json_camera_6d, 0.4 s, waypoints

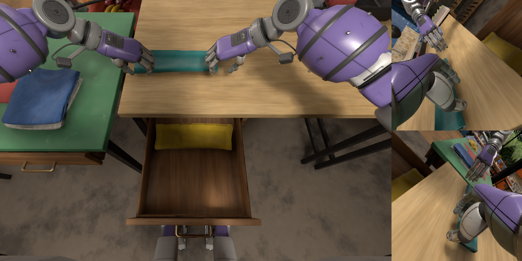R 83 -190 538, -9 21 97, -100 0 -9, 40, tips 15 20 124, 21 74 125, 4 74 125, -13 75 122. L -175 -185 536, 9 20 98, -100 4 8, 39, tips 15 -20 125, 21 -74 125, 4 -74 125, -12 -75 122. Base. Head 0 66. Camera 1285, 0 -41 -91
{"right": {"position": [0.083, -0.190, 0.538], "rotation": [0.021, 0.978, -0.206, -0.996, 0.001, -0.093], "gripper": 0.040, "thumb": [0.015, 0.020, 0.124], "index": [0.021, 0.074, 0.125], "middle": [0.004, 0.074, 0.125], "ring": [-0.013, 0.075, 0.122]}, "left": {"position": [-0.175, -0.185, 0.536], "rotation": [0.019, 0.979, -0.203, -0.996, 0.037, 0.084], "gripper": 0.039, "thumb": [0.015, -0.020, 0.125], "index": [0.021, -0.074, 0.125], "middle": [0.004, -0.074, 0.125], "ring": [-0.012, -0.075, 0.122]}, "base": [0.000, 0.000, 0.000], "head": [0.001, 1.151]}

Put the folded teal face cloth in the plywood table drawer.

{"right": {"position": [0.068, -0.268, 0.588], "rotation": [0.032, 0.976, -0.213, -0.977, -0.015, -0.214], "gripper": 0.040, "thumb": [0.015, 0.020, 0.124], "index": [0.021, 0.074, 0.125], "middle": [0.004, 0.074, 0.125], "ring": [-0.013, 0.075, 0.122]}, "left": {"position": [-0.205, -0.261, 0.584], "rotation": [0.028, 0.977, -0.212, -0.979, 0.070, 0.193], "gripper": 0.040, "thumb": [0.015, -0.020, 0.125], "index": [0.021, -0.074, 0.125], "middle": [0.004, -0.075, 0.125], "ring": [-0.012, -0.075, 0.122]}, "base": [0.000, 0.000, 0.000], "head": [0.001, 1.150]}
